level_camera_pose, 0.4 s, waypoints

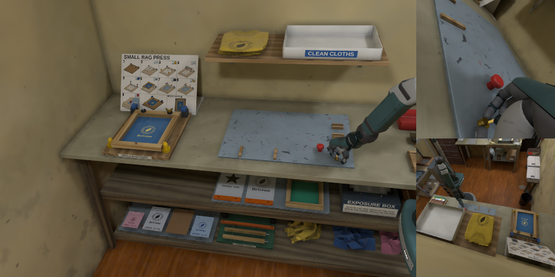R 456 996 1224, 5 100 6, -44 -3 90, 5, tips 18 31 107, 18 59 108, 6 43 74. Base. Camera 1004, -4 57 82, 100 7 0
R614749556505600506456497590005t500500500i500500500m500500500 B500500500

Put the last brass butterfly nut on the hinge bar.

R614748556505600507456496589000t501506497i501493496m500500495
